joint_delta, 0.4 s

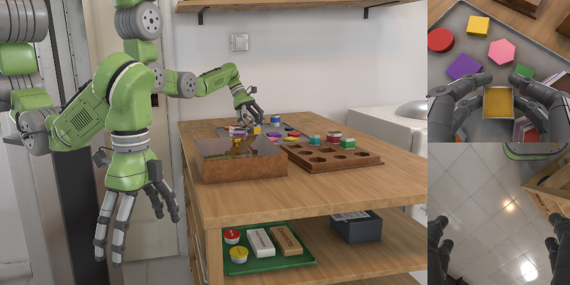R joints 10 -22 71 68 109 160 8, 451 -266 927, 0 0 -100, -1 100 0, 126, tips 18 -74 147, 18 74 147, -18 74 147, -18 -74 147. L joints 83 1 63 35 83 -130 44, 279 628 909, 55 -17 -82, -31 -95 0, 19, tips 18 19 144, 18 -16 143, -18 -27 146, -18 27 146. Torso joints 725. Base. Camera 830 -648 1226, -49 83 -27, 87 50 -4

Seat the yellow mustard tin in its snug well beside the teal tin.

R501500499500501500500500 L486485556487529463545515t500506503i500491503m500502501r500498500 B500500500
